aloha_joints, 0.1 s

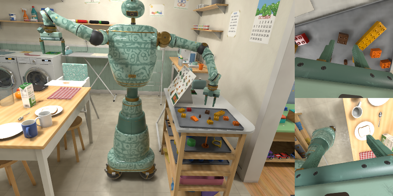R joints 93 -9 67 106 24 145 23, 337 -486 421, 0 0 -100, 0 -100 0, 110. L joints 25 83 -57 84 104 -66 -13, 308 581 80, -2 1 -100, 51 86 0, 46. Torso joints 465. Base. Camera 1530 36 610, -93 6 -37, 5 100 5
[0.435, 1.445, -0.992, 1.458, 1.811, -1.151, -0.226, 0.42, 1.629, -0.165, 1.177, 1.859, 0.424, 2.537, 0.405, 1.00, 0.465, 0.000, 0.000, 0.000]

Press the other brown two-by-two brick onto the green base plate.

[0.434, 1.448, -0.993, 1.461, 1.810, -1.146, -0.227, 0.42, 1.630, -0.164, 1.177, 1.860, 0.424, 2.536, 0.404, 1.00, 0.465, 0.003, -0.001, -0.006]
